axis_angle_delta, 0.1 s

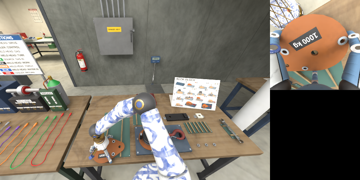R 331 361 -5, 2 0 -100, 79 61 2, 142, tips 0 -92 139, 77 46 141, -80 45 140. Base. Camera 26 149 743, 80 0 -60, -1 -100 0

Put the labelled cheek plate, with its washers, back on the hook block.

position: -0.1 -0.1 -1.2; rotation: 0.92 0.31 -0.25 1.0; thumb: 0.0 2.8 1.2; index: -1.9 -1.1 0.9; middle: 2.5 -1.4 1.2
base: 0.0 0.0 0.0
